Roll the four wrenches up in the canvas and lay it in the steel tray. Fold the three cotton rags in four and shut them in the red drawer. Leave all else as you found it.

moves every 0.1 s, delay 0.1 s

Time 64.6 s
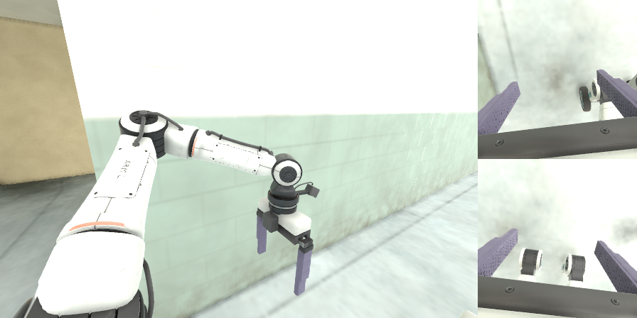C515 R577605278500600500550500414128e596544206 L526598345500600500550500413128e453512345 E560515

B504500503
B503500502
B507500503
L500500500 B515500506
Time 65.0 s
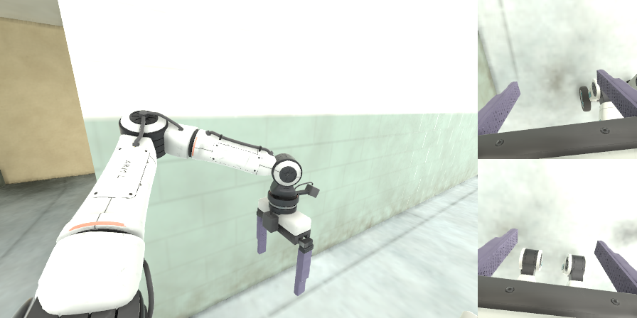C515 R577605278500600500550500414128e597544206 L526598345500600500550500413128e454512345 E560515

B525500511
B534501515
B541501518
B548501521
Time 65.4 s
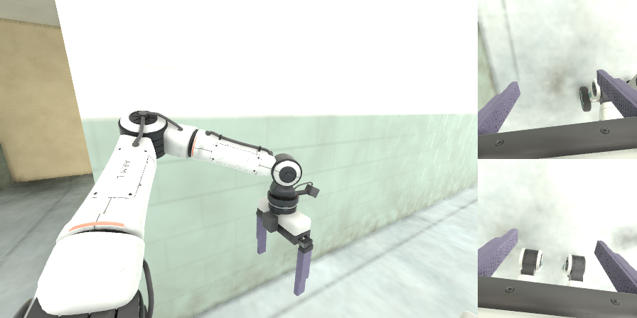C515 R577605278500600500550500414128e598544208 L526598345500600500550500413128e454512345 E560515

R500500501 B554501524
B560501527
B564502529
B566502530
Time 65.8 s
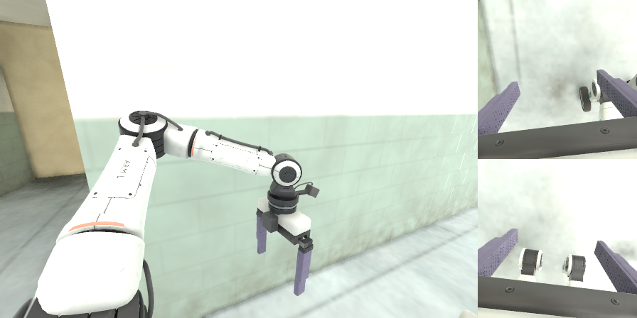C515 R577605278500600500550500414128e599544209 L526598345500600500550500413128e455512346 E560515

B568502530
L499500500 B569502531
B568502531
B566502530
